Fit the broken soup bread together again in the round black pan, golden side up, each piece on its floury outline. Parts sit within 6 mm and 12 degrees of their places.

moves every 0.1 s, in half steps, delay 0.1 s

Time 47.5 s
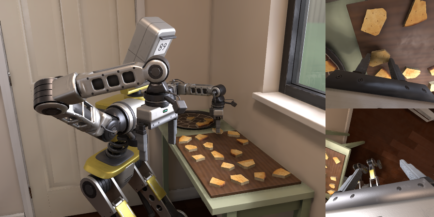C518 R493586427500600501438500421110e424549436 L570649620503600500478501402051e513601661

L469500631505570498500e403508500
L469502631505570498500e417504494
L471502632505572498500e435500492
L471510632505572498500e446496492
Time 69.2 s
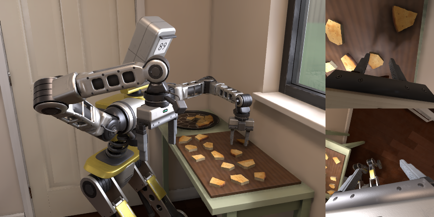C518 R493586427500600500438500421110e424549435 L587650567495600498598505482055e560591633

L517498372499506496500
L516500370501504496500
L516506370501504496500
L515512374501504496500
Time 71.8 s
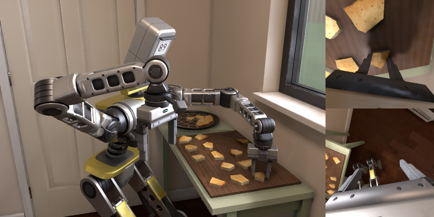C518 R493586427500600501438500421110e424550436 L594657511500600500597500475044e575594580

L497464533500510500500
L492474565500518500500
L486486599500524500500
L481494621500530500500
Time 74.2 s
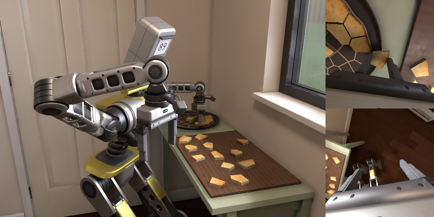C518 R493586427500600501438500421110e424549436 L548653652500600499505499400044e478599659

L482508532502512501500e482464496
L484508528502510501500e492416497
L484506528500508500500e511372493
L484504526500506500500e522366486
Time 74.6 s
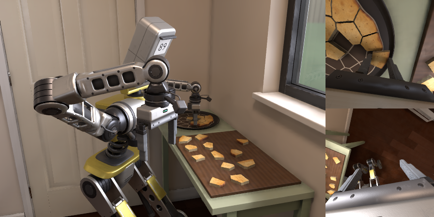C518 R493586427500600500438500421110e424549436 L544654659500600499496499400044e473590657

L488502521500506500500e527396484
L493498513e517444489
Le506482496
hold
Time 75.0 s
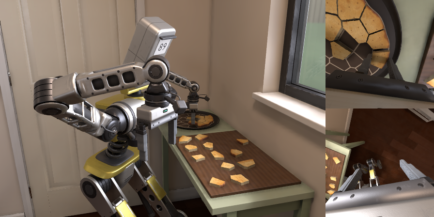C518 R493586427500600500438500421110e424549436 L542655663500600499493499400044e477569655

hold
L500508500
L500516500
L500520500
L500520500
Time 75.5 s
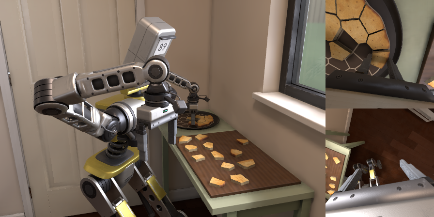C518 R493586427500600501438500421110e424550436 L542656663500600499493499400044e478569655

L500514500
L500506500
hold
L500500500500500500504
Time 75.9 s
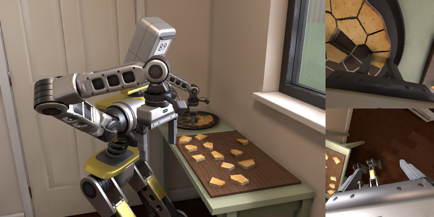C518 R493586427500600501438500421110e424550436 L542659663500600499493499400044e479570656

hold
hold
hold
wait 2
L501488498
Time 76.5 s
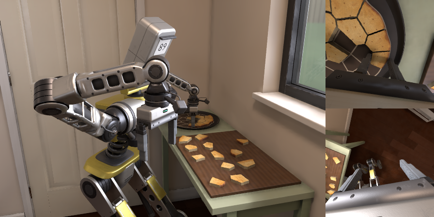C518 R493586427500600501438500421110e424550436 L542659663500600499493499400048e479570656

L505474493500502500500
L519472471500508500500
L536478445500514500510
L553480415500520500500e545498511
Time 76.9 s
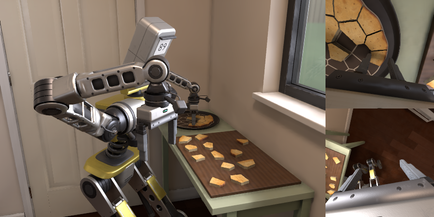C518 R493586427500600501438500421110e424550436 L544655660500600499490499400048e479568655

L562480395500526500500e562504516
L566474385500528500500e577508516
L563472382500528500500e584512515
L557482380500528500500e595522512
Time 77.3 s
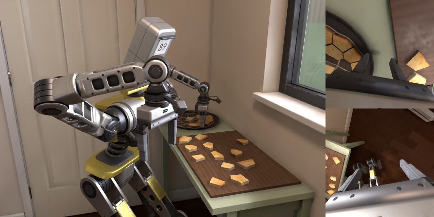C518 R493586427500600500438500421110e424549436 L556651640500600500473500404058e492568658

L553494379500528500500e607536508
L550500376500526500500
L546500374498526499500
L542500375498528499500
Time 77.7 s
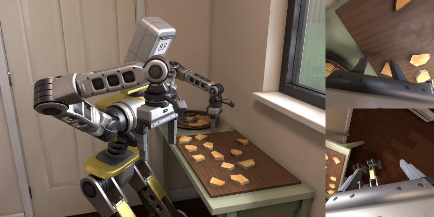C518 R493586427500600500438500421110e424549436 L568648614500600500454500411058e515575659

L538500373498528499500
L533502370500528500500
L529502368500528500500
L525500369499528497500
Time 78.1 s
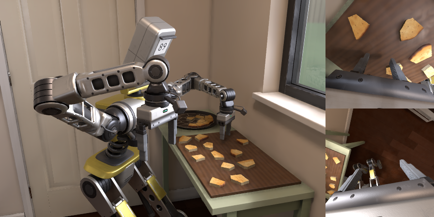C518 R493586427500600500438500421110e424549436 L576648587500600500437500422058e542592650

L521500367499528497500e594568389
L515500366500528500500e584552377
L511500366500528500500e570538374
L507500367500528500500e556522371
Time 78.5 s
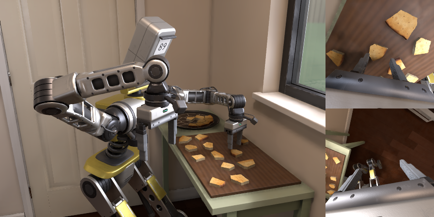C518 R493586427500600500438500421110e424549436 L580648559500600500423500436058e562607627

L503500370498528499500e544498380
L500500386498524499500
L496500408498520499500e519490416
L497500435498514499500e511484445
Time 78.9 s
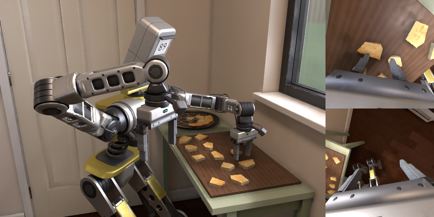C518 R493586427500600500438500421110e424549436 L581648532500600500412500453058e572609602

L499500461498508499500e506484470
L499500485
hold
L500500500500500500500
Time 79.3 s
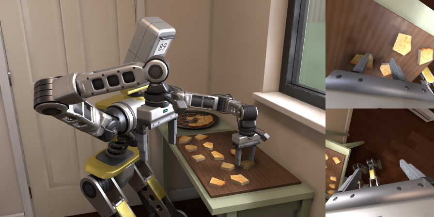C518 R493586427500600500438500421110e424549436 L581648523500600500409500459058e574606593

hold
hold
B493500501
B480500502
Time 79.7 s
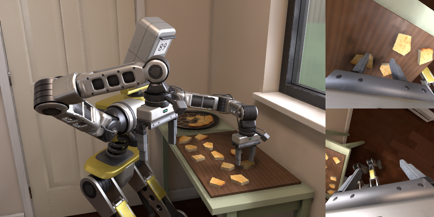C518 R493586427500600501438500421110e424549436 L581648523500600500409500459058e574606593

B465500504
B452500505
B444500506
B439500506
